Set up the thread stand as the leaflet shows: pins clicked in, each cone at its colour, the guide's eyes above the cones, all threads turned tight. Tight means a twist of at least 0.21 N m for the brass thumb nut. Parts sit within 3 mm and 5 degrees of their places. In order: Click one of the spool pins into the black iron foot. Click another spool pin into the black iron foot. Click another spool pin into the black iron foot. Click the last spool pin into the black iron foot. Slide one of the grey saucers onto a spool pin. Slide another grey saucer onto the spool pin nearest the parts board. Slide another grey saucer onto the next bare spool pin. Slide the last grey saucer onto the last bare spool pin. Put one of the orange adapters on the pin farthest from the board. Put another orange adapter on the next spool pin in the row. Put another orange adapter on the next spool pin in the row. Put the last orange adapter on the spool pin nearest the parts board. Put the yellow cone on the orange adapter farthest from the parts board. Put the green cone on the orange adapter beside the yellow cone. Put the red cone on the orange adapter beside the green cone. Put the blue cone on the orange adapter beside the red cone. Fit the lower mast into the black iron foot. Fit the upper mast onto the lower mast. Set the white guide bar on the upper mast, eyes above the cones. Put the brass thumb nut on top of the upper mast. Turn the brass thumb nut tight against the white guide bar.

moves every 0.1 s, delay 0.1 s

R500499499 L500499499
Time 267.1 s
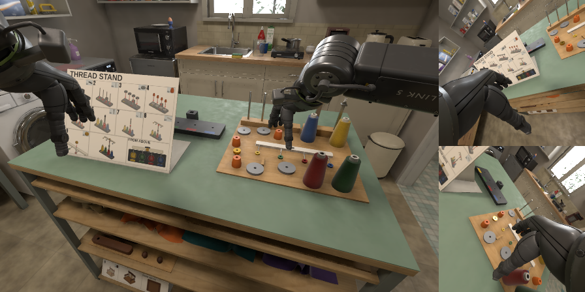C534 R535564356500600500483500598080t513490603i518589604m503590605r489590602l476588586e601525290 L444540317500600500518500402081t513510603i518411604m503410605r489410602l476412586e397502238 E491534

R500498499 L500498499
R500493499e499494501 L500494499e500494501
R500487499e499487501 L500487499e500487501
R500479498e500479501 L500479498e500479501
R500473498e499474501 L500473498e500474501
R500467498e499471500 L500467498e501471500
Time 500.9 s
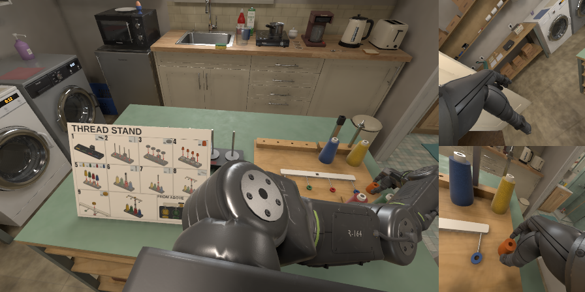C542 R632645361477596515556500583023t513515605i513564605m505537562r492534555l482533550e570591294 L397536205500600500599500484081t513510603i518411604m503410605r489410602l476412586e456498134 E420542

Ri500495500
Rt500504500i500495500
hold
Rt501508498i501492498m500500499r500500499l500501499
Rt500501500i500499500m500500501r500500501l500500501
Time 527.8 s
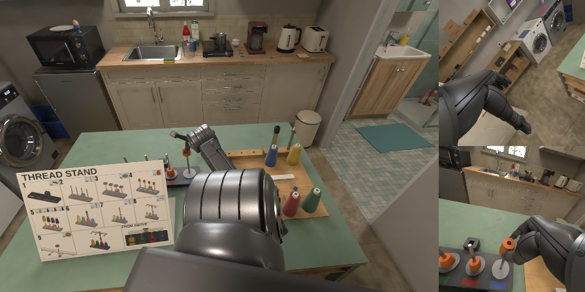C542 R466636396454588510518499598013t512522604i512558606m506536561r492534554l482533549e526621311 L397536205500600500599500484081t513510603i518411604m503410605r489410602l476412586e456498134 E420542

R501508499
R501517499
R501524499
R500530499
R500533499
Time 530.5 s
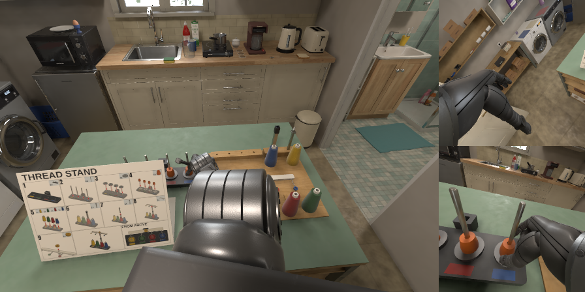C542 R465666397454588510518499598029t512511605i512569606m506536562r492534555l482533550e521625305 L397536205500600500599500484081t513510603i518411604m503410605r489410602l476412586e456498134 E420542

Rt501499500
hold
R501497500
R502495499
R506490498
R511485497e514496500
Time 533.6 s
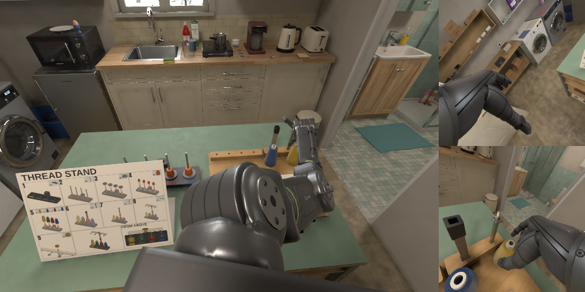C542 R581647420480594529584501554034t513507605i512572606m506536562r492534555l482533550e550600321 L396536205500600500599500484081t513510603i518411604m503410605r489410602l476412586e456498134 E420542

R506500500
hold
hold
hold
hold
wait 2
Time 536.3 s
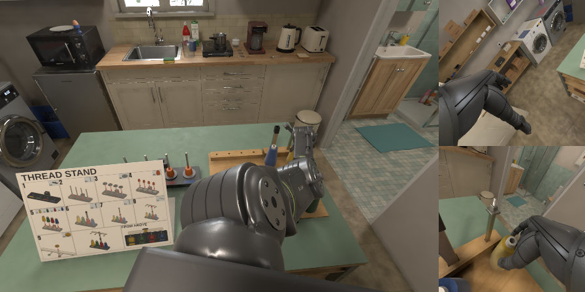C542 R584657421482594529586500551034t513507605i512572606m506536562r492534555l482533550e546598327 L397536205500600500599500484081t513510603i518411604m503410605r489410602l476412586e456498134 E420542

Rt500508500i500494500
Rt500510500i500490500
Rt500504500
Rt500503500
Ri501496499
Rt501511498i502487497m500500499r500500499l500500499
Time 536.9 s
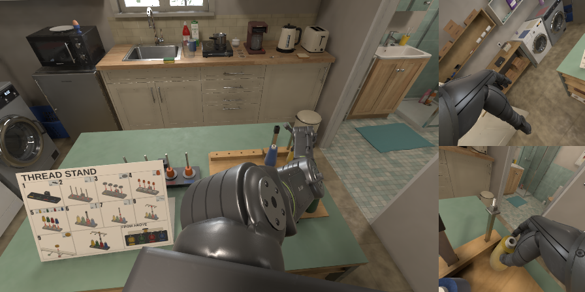C542 R584657421482594529586500551022t513515605i512563606m506536562r492534555l482533550e546598327 L397536205500600500599500484081t513510603i518411604m503410605r489410602l476412586e456498134 E420542

Rt501520495i502478494m500500497r500500497l500500498
Rt501523494i502478494l501500498
R499496498t501521494m500500497l501501498
R498493496500499500500t501517496i503482496m500500497r500500498l501501498
R492486492500496500500t501513497i503486497r500500498
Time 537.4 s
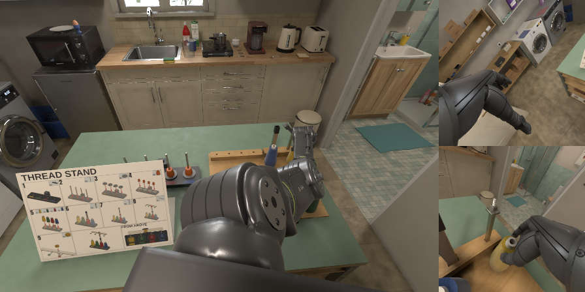C542 R584656421482594529586500551019t513517604i512561605m506536559r492534552l482534547e546598327 L397536205500600500599500484081t513510603i518411604m503410605r489410602l476412586e456498134 E420542

R485479485500493500500t501509498i502490498m500500497r500500498l500500498
R475472476501489500500t500506499i501492499r500500498l500500498e519516457
R467468468501485500500t500505499i500494499m500500498
R460465463500482501500t500504499i500496499m500501500r499501499
R457465461500480501500t500503500i500497499m500500501r499501500l500500501
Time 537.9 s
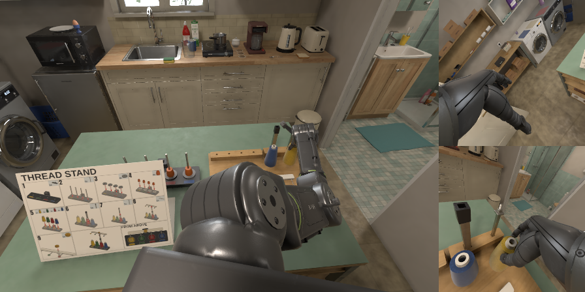C542 R575647413480594527578499562020t512515604i512561606m506537555r492534549l482534545e552604313 L396536204500600500599500484081t513510603i518411604m503410605r489410602l476412586e456498134 E420542

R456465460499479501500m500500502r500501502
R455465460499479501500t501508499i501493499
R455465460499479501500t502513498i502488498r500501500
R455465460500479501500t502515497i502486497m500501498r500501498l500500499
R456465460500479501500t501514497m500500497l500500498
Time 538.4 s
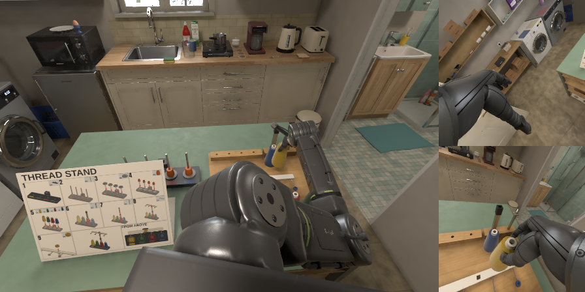C542 R557632396473594520558499582020t513516604i513561605m506537557r492535551l482534546e559606295 L397536205500600500599500484081t513510603i518411604m503410605r489410602l476412586e456498134 E420542

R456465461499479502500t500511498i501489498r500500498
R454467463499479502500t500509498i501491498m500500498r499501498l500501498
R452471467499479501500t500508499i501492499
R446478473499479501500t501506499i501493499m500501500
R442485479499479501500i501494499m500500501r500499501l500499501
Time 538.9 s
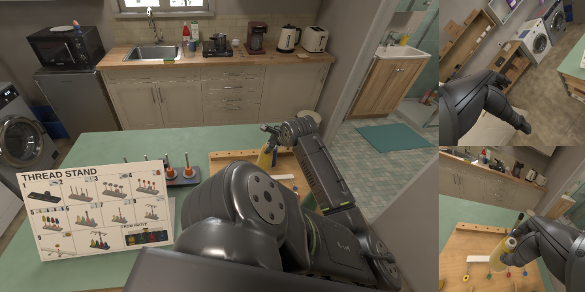C542 R538619381468594512531499595020t513516604i513561605m506537553r491536548l482535543e564602285 L397536205500600500599500484081t513510603i518411604m503410605r489410602l476412586e456498134 E420542

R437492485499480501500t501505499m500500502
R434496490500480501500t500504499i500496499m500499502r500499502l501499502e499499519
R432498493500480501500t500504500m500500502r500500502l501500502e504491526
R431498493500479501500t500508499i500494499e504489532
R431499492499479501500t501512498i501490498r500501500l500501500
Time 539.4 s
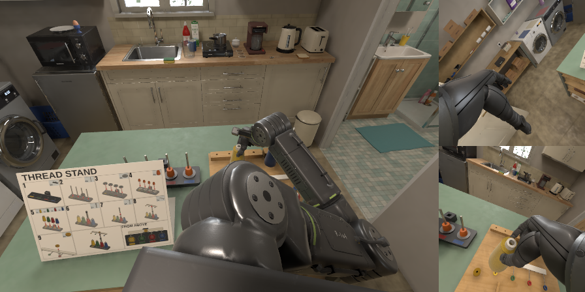C542 R511616374466594502503499600021t513515604i512561605m506537556r491535550l482534545e564601289 L397536205500600500599500484081t513510603i518411604m503410605r489410602l476412586e456498134 E420542

R432499492500479501500m500500498r500501498l500500498
R431499493500480501500t501509499l500500498
R431499493500480501500t500507499i501492499
R431499496500480501500t500506499i501493499
R432499499500480500500t500505499i501495499m500500501r500499501l500500501
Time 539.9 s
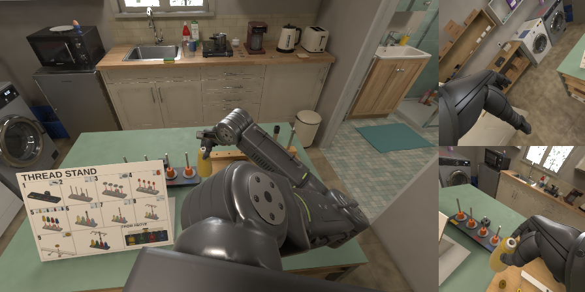C542 R482616370467594491474500597020t513516604i512561605m506537554r491536548l482534544e560601306 L397536205500600500599500484081t513510603i518411604m503410605r489410602l476412586e456498134 E420542

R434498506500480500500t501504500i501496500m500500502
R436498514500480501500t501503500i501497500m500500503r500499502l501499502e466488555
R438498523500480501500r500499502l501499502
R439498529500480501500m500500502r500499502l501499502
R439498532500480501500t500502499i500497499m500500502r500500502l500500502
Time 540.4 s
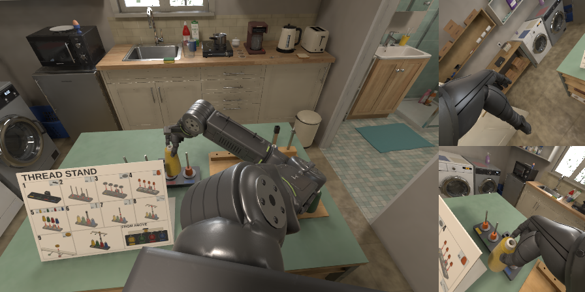C542 R455616374471594481447501585021t513515605i513561606m506537557r492534551l482533546e546598328 L397536205500600500599500484081t513510603i518411604m503410605r489410602l476412586e456498134 E420542

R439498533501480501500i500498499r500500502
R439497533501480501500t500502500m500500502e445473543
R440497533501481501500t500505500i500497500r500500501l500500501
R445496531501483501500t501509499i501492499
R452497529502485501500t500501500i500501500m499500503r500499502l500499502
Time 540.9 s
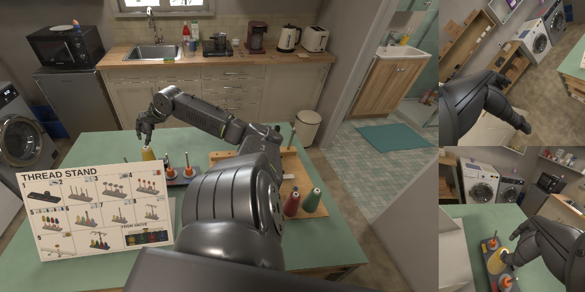C542 R429617387478594472424502565017t513518604i513559605m506537560r492534553l482533548e524587347 L397536205500600500599500484081t513510603i518411604m503410605r489410602l476412586e456498134 E420542

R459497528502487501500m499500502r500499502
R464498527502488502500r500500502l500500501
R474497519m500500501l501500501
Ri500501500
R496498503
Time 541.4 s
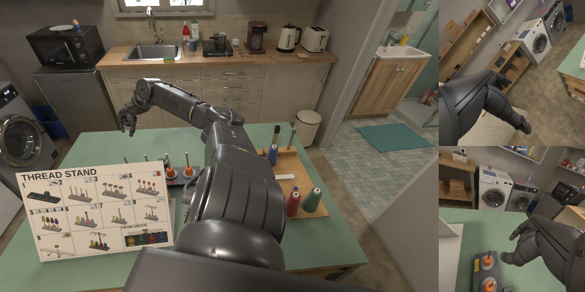C542 R413617397483594469414501551018t513518604i513560605m505537562r492534555l482533550e501579353 L397536204500600500599500484081t513510603i518411604m503410605r489410602l476412586e457498133 E420542

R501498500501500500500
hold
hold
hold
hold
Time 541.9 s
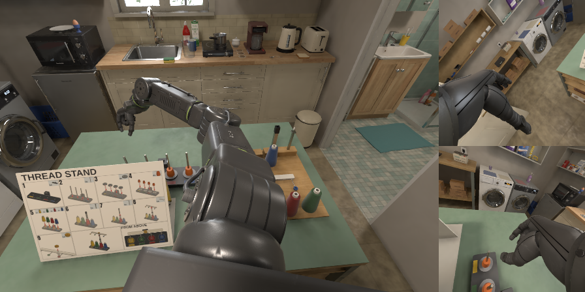C542 R412617397483594470414500550018t513518604i513561605m505537563r492534555l482532550e498579353 L397536204500600500599500484081t513510603i518411604m503410605r489410602l476412586e457498133 E420542

hold
R506499498502499500500t500498500i500502500
R512499498504498500500t500492500i500508500
R524499497508495500500t500489500i500510500
R533499496512492500500
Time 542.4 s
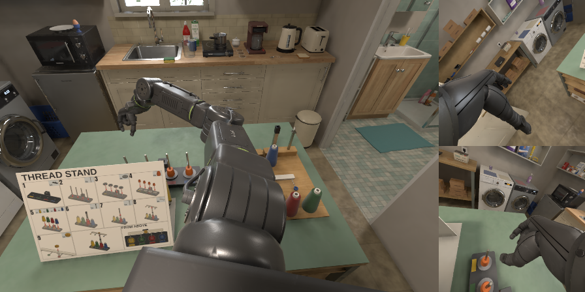C542 R415617397483595472413499549025t513514604i513566605m505537563r492534555l482532550e501579353 L397536204500600500599500484081t513510603i518411604m503410605r489410602l476412586e457498133 E420542

R542499494516490500500
R547499492519488500500
R552499493520487500500
R554498495521487500500
R556499496521488500500
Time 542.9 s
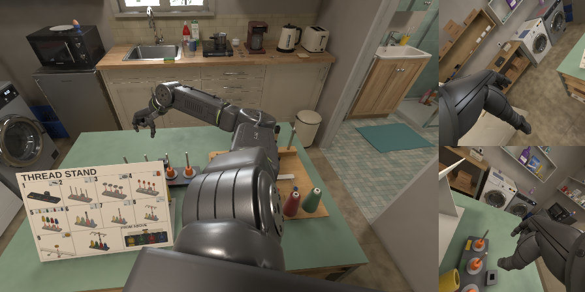C542 R432617396485599494407487533034t513507604i513571605m505537563r492534555l482532550e520579352 L397536204500600500599500484081t513510603i518411604m503410605r489410602l476412586e456498133 E420542

R556500496521488500500
R556501496521488499500
R555501495521488499500
R550503494521488499500
R544507491521488499500
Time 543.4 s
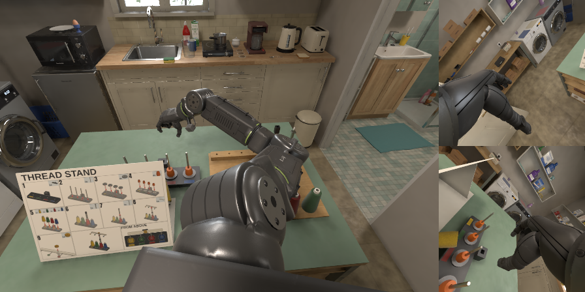C542 R454617396483596522403480511034t513507604i513571605m505537563r492534555l482532550e538590339 L397536205500600500599500484081t513510603i518411604m503410605r489410602l476412586e456498134 E420542

R533513488521487499500
R524517485521487500500
R516521482520487500500
R511523480520488500500
R509525480520488500500
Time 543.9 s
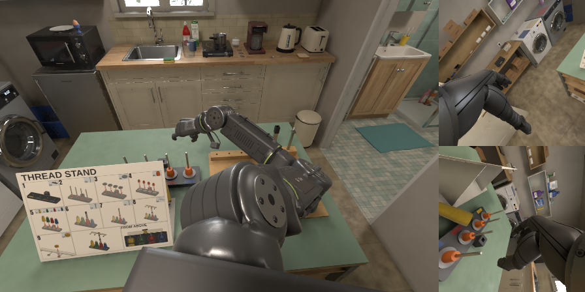C542 R466623392476585547403480487034t513507604i513571605m505537563r492534555l482532550e549598325 L397536205500600500599500484081t513510603i518411604m503410605r489410602l476412586e456498134 E420542

R508525480521488500500
R508525480521487500500
R508525480521488500500
R508525481520488500500
R506525481520488500500
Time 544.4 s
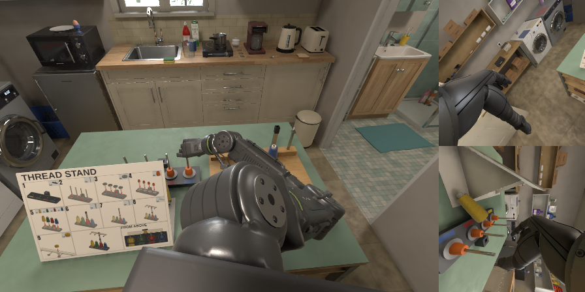C542 R469633385466568565407487465034t513507604i513571605m505537563r492534555l482532550e553605312 L397536205500600500599500484081t513510603i518411604m503410605r489410602l476412586e456498134 E420542

R502526483518489500500
R495528484515491500500
R485530487510494500500
R476531488506496500500
R470532490
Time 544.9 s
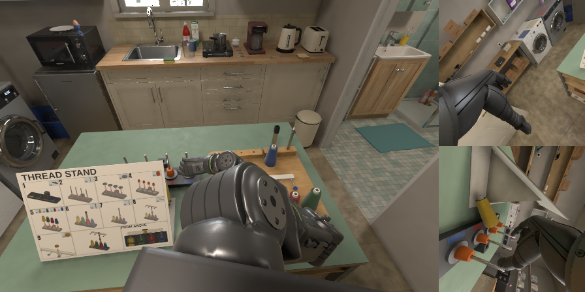C542 R467645379456552573413496451034t513507604i513571605m505537563r492534555l482532550e550612301 L397536205500600500599500484081t513510603i518411604m503410605r489410602l476412586e456498134 E420542

R467532490
R467530490
R469527490
R472523488
R476519487
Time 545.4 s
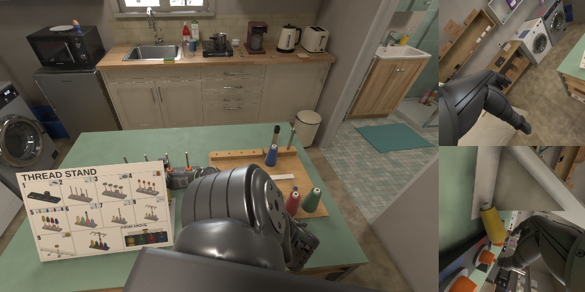C542 R453658375455551574414497450034t513507604i513571605m505537563r492534555l482532550e540619300 L397536205500600500599500484081t513510603i518411604m503410605r489410602l476412586e456498134 E420542

R479515487
R484513488
R488508491
R493506494
R496502497
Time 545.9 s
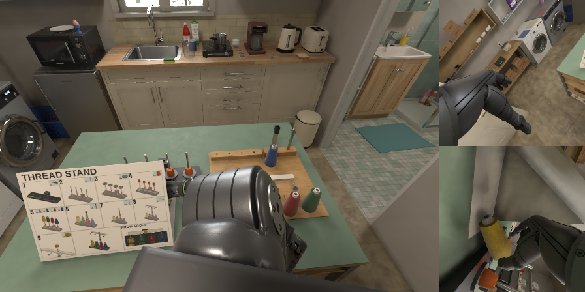C542 R446664370455551574414497450034t513507604i513571605m505537563r492534555l482532550e534623299 L397536205500600500599500484081t513510603i518411604m503410605r489410602l476412586e456498134 E420542

hold
hold
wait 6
R503500500
hold
hold
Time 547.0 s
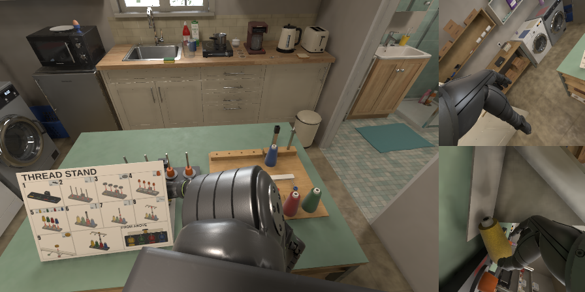C542 R445664370455551573414497450034t513507604i513571605m505537563r492534555l482532550e533623299 L397536205500600500599500484081t513510603i518411604m503410605r489410602l476412586e456498134 E420542

hold
hold
R501501498
R502504497
R503508494
R504512492
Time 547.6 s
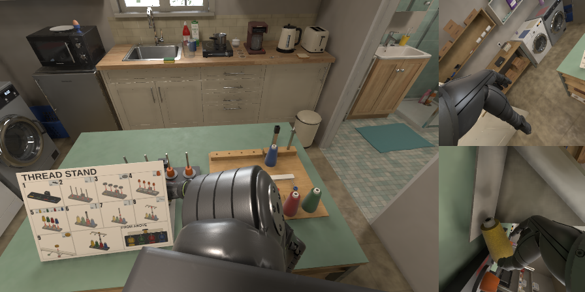C542 R445665369455551573414497450034t513507604i513571605m505537563r492534555l482532550e534623298 L397536205500600500599500484081t513510603i518411604m503410605r489410602l476412586e456498134 E420542

R504515491501499501500e502500496
R504516490e504498499
R504515491
R504513491
R503511492
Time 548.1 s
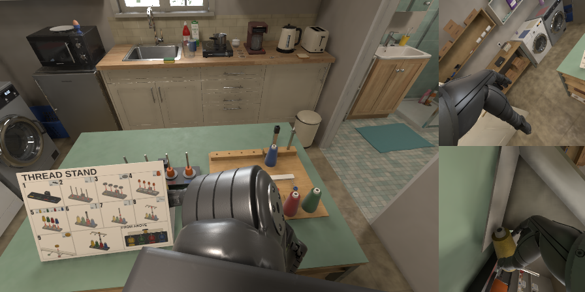C542 R447672366454550574414497449034t513507604i513571605m505537563r492534555l482532550e534623297 L397536205500600500599500484081t513510603i518411604m503410605r489410602l476412586e456498134 E420542

R502509492
R502507494
R502505496
R501502498
hold
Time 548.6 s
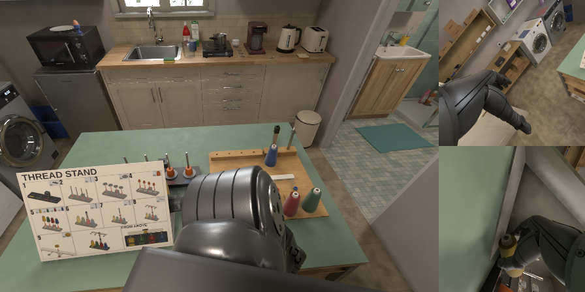C542 R447675363454550574414497449034t513507604i513571605m505537563r492534555l482532550e533624294 L397536205500600500599500484081t513510603i518411604m503410605r489410602l476412586e456498134 E420542

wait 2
Rt500506500i500494500
hold
Rt500506500
Rt500504500i500495500
Rt500504500i500495500
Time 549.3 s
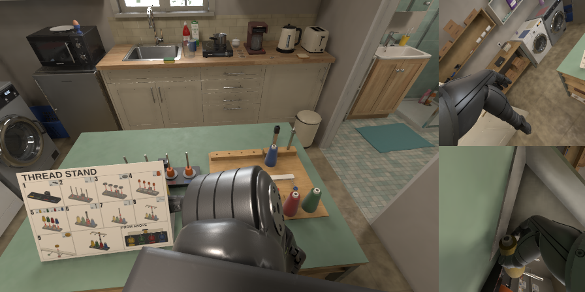C542 R447675363454550573414497449026t513512604i513566605m505537563r492534555l482532550e533624294 L397536205500600500599500484081t513510603i518411604m503410605r489410602l476412586e456498134 E420542

hold
Rt500503500i500496500
Rt500515497i501486497m500500498r500500498l500500498
Rt502525493i503476492m500500497
Rt502527492i503474491r500500497
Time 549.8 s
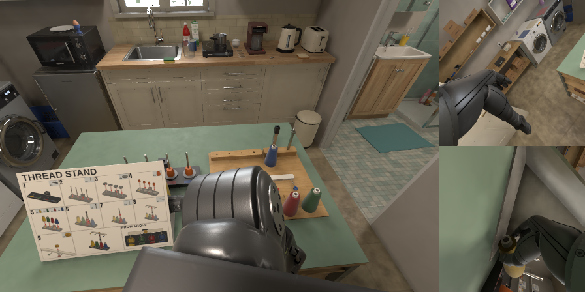C542 R447675363454550573414497449020t513516604i513561605m505537562r492534555l482533549e533624294 L397536205500600500599500484081t513510603i518411604m503410605r489410602l476412586e456498134 E420542

Rt502525493i503475492m500500497l501500498
Rt502522494i503478494r500500498
R501498500499500499500t501518496i503482496m500500497r500500498l501500498
R502496500498500498500t500513497i502487497r500500498l500500498
R502492500494500497500t500509498i501490498m500500497r500500498
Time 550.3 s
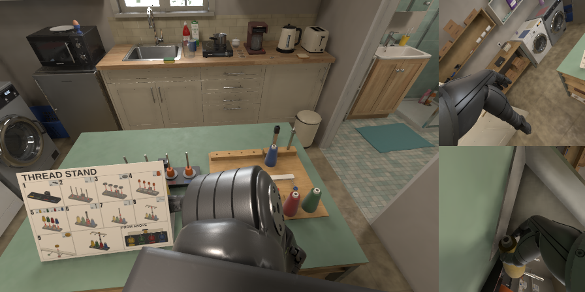C542 R447675363455551573414497449019t513517604i513561605m505537557r492534551l483533546e533624294 L397536205500600500599500484081t513510603i518411604m503410605r489410602l476412586e456498134 E420542

R503487501490500495500t500507499i501492499r500500498l500500498
R504482501486500493500t500505499i501494499m500500498r500501498l500501499
R505479501483501492500i501495499r500501499
R506478501481503493500m500500501
R508479502480505496500t501508499i501492498
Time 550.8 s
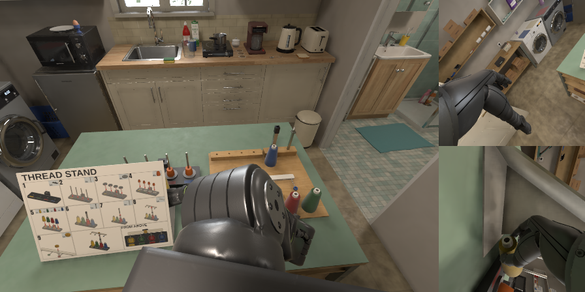C542 R449670363460566563414496450021t513516604i513562605m505537554r492535549l482533544e539619303 L397536205500600500599500484081t513510603i518411604m503410605r489410602l476412586e456498134 E420542

R509481502479508499500t501513498i501487497m500501500r500501500l500501500
R511482503479510501500t502518496i502482495r500501499l500501499
R511484502479511502500t501520495i502481495m500501498
R512484503479511502500t501519496i502482496r499501498l500501499
R512485503479511503500t501517496i502483496
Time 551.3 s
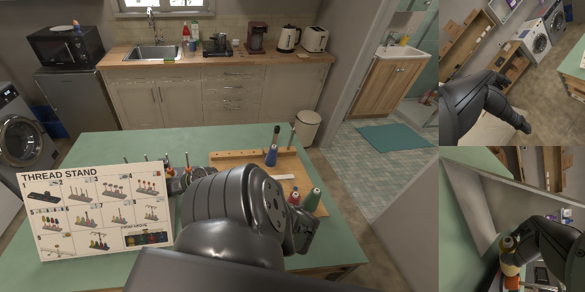C542 R453663364468584545408484464020t513517604i513561605m505538554r492536548l482535544e543615308 L397536205500600500599500484081t513510603i518411604m503410605r489410602l476412586e456498134 E420542

R513485503479511503500t501515497i502485496m500500499
R513485503479512503500t501512498i502488497
R514485504479512502500t501509498i502491498
R515486504479512502500t500508499i501493499
R516487504480511502500t500507499m500500501
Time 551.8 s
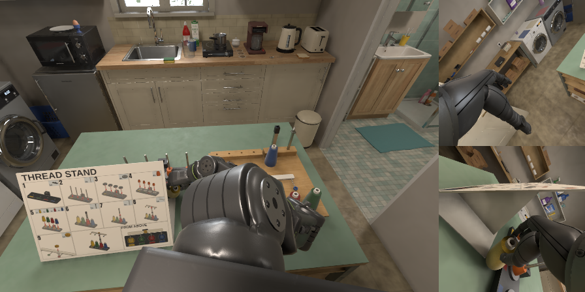C542 R458657365471593522405473487020t513516604i513561605m505538553r491536547l482535543e545613309 L397536205500600500599500484081t513510603i518411604m503410605r489410602l476412586e456498134 E420542

R517487504480511503500t500510498i500491498
R517487504480512503500i501490498
R518487504479512503500m500500499
R518487504479512503500
R517487505479511503500
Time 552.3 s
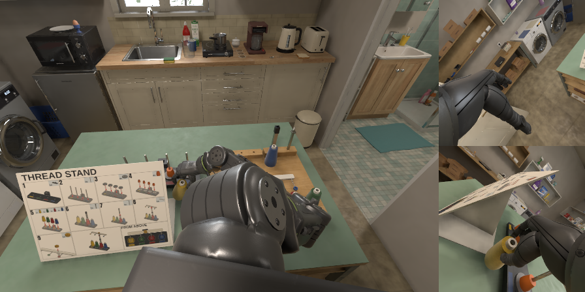C542 R465652366469595498405470512020t513516604i513561605m505538553r491536547l482535543e547611310 L397536205500600500599500484081t513510603i518411604m503410605r489410602l476412586e456498134 E420542

R516487505479511502500t501511498i501489498
R514486505480511502500
R512486506480511502500
R510485506479512503500t501510499i501490498
R508484507479512503500t501509499i501491498
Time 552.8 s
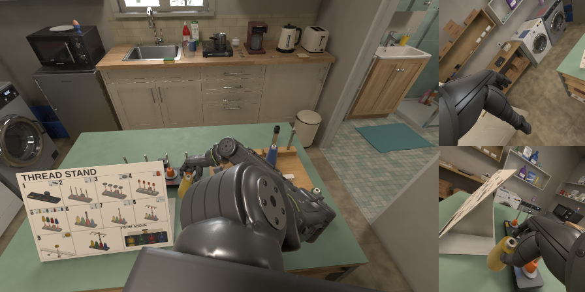C542 R470646368464590475410475536020t513516604i513561605m505538553r491536547l482535543e549608312 L397536205500600500599500484081t513510603i518411604m503410605r489410602l476412586e456498134 E420542

R506484507479512502500t501508499i501492498
R505484508480511502500t501507499i500493499m500500501
R505484507480511503500t501506499i500495499m500499502r500499501l500499501
R506484507480511503500t501507499i501494499
R506484506480511503500t501506499i501494499r500499502
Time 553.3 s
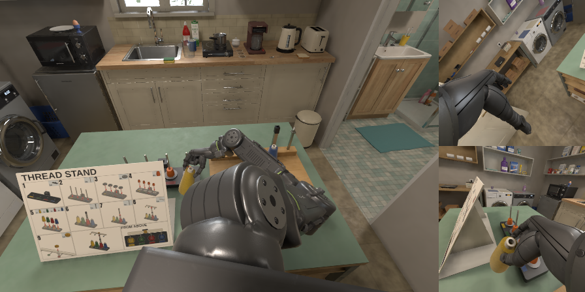C542 R472639371455578456419486557020t513516604i512561605m505537554r491535548l482535544e550606315 L397536205500600500599500484081t513510603i518411604m503410605r489410602l476412586e456498134 E420542

R505486505482510502500m500500501l501500501
R504489504485508502500m500500501
R503492503489506501500t501507499i501493499
R502495501t501508499
R502497500497502500500i501492499
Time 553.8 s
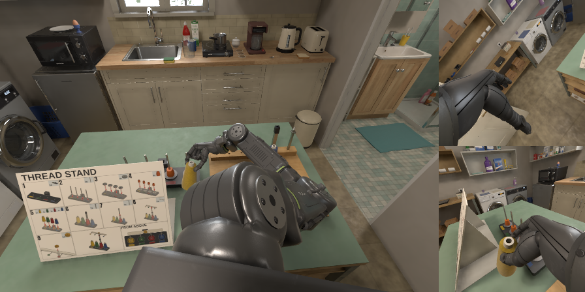C542 R474634373448565445427499568020t513516604i512561605m505537555r491535549l482534545e550604317 L397536205500600500599500484081t513510603i518411604m503410605r489410602l476412586e456498134 E420542

R501498499i501493499m500500499r500501499
Rt501507499
Rt501505499i501494499m501500500
Rt500504499i500496499m500500502r500499501
Rr500499502l500499501
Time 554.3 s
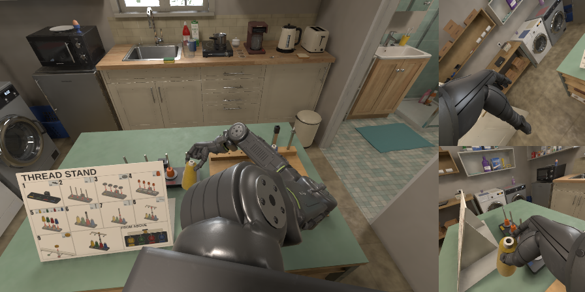C542 R474634373447564445428500569020t513516604i513561605m506537555r491536549l482534545e550604317 L397536205500600500599500484081t513510603i518411604m503410605r489410602l476412586e456498134 E420542

Rm500500502l500499502
Rt501509499i501492498l500500501
Rt502513498i502487497m500500499r500501499l500501499
Rt502514498i502486497m500500498r500500498
Rr500501498l500501498
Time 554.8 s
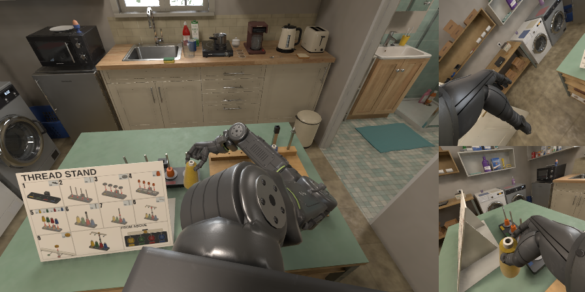C542 R474634373447564445428500569019t513517604i512560605m506537556r491535550l482534545e550604317 L397536205500600500599500484081t513510603i518411604m503410605r489410602l476412586e456498134 E420542

Rt501512498i502488498m500500498r500501498
Rt501510498i502490498m500500498r500501498l500500498
Rt501508499i501492499m500501498
Rt500506499i500494499l501500500
R500499498t500504499i500495499m500500501r500499501l501500501
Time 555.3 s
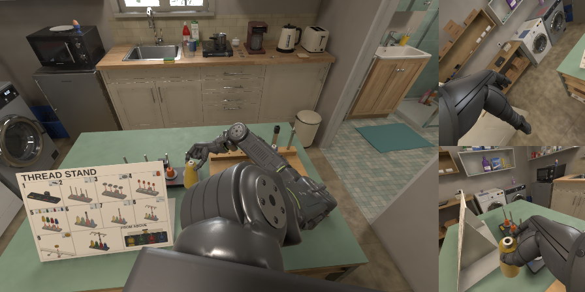C542 R474634373447564445428500569020t513516604i513561605m506538553r492536547l481535543e550604317 L397536205500600500599500484081t513510603i518411604m503410605r489410602l476412586e456498134 E420542

Ri500496499m500499503r500499503l501499502
Rt501503500i501497500m500499504r500499503l500499503
Rt502505499i501495499r500499503
Rt501509499i501491498r500500501l500500501
Rm500500499r500500499l501498500
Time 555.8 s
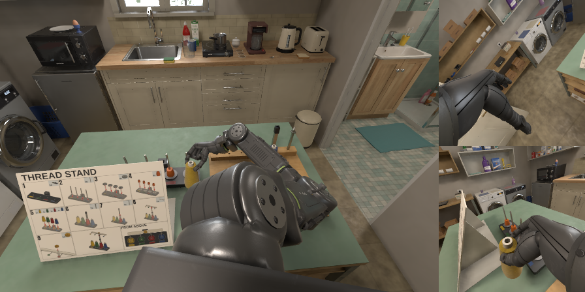C542 R474634373447564445428500569020t513516604i513561605m506537557r492534551l482534546e550604317 L397536205500600500599500484081t513510603i518411604m503410605r489410602l476412586e456498134 E420542

hold
Rt501509499
hold
Rl501500500
hold
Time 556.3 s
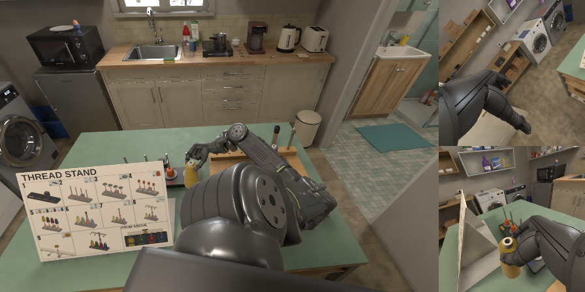C542 R474634373447564445428500569019t513516605i512560605m506537556r492535550l482532546e550604317 L397536205500600500599500484081t513510603i518411604m503410605r489410602l476412586e456498134 E420542

hold
hold
hold
hold
R499494500
R497489502
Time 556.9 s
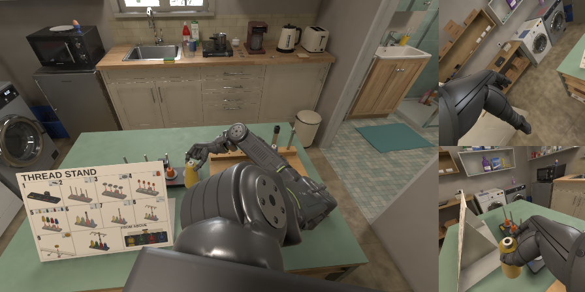C542 R474634373447564445428500569019t513516605i512560605m506537556r492535550l483532546e550604317 L397536205500600500599500484081t513510603i518411604m503410605r489410602l476412586e456498134 E420542

R492479504
R487470507
R479463511501501500500
R472461515501502499500
R462462518502503498500e488480533
